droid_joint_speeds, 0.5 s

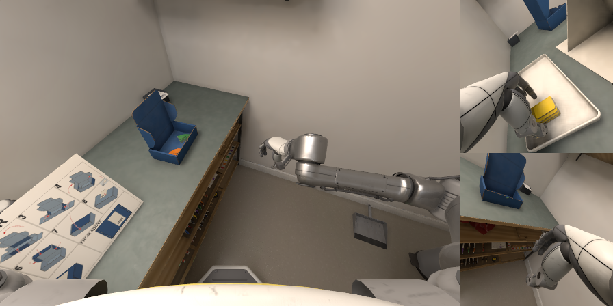R joints 37 58 -64 130 21 -62 60, 548 -154 151, 8 4 -100, 90 43 9, 51, tips 13 17 134, 25 84 135, 7 85 135, -11 43 71. L joints 33 90 -118 63 48 48 41, 345 782 33, 1 -1 -100, -94 34 -1, 41, tips 12 -12 134, 16 -90 135, 7 -47 80, -11 -44 72. Torso joints 868. Base. Head 0 50. Camera 131 2 702, 64 0 -77, 0 -100 0

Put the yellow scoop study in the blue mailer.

[0.00, 0.00, 0.00, 0.00, 0.00, 0.00, 0.00, 0.50, 0.000, 0.000, 0.000, 0.000, 0.000, 0.000, 0.000, 0.000, 0.000, 0.000, 0.000, 0.000, -0.06, -0.07, 0.03, -0.05, 0.06, 0.00, -0.07, 0.61, 0.000, 0.000, 0.000, 0.000, 0.000, 0.000, 0.000, 0.000, 0.000, 0.000, 0.000, 0.000, 0.000, 0.000, 0.000, 0.000, 0.00, 0.00]
